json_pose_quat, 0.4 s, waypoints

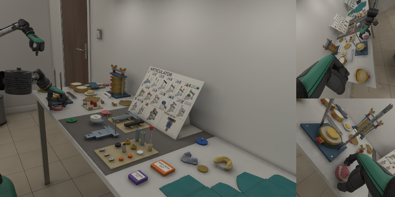R 487 -133 19, 3 -9 -100, 97 25 0, 64, tips 15 7 125, 23 86 125, 6 86 125, -10 40 66, -21 39 60. L 492 298 262, 0 -1 -100, -57 82 0, 0, tips 21 -44 80, 17 -47 124, 6 -44 74, -10 -40 67, -22 -38 60. Base. Camera 118 -1457 513, 58 75 -31, 80 -60 6
{"right": {"position": [0.487, -0.133, 0.019], "rotation": [0.039, 0.611, 0.790, -0.029], "gripper": 0.064, "thumb": [0.015, 0.007, 0.125], "index": [0.023, 0.086, 0.125], "middle": [0.006, 0.086, 0.125], "ring": [-0.010, 0.040, 0.066], "little": [-0.021, 0.039, 0.060]}, "left": {"position": [0.492, 0.298, 0.262], "rotation": [0.003, 0.296, -0.955, 0.002], "gripper": 0.000, "thumb": [0.021, -0.044, 0.080], "index": [0.017, -0.047, 0.124], "middle": [0.006, -0.044, 0.074], "ring": [-0.010, -0.040, 0.067], "little": [-0.022, -0.038, 0.060]}, "base": [0.000, 0.000, 0.000]}

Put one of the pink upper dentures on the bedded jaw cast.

{"right": {"position": [0.487, -0.133, 0.014], "thumb": [0.015, 0.008, 0.125], "index": [0.023, 0.087, 0.125]}, "left": {"index": [0.017, -0.048, 0.125], "ring": [-0.010, -0.040, 0.066]}}
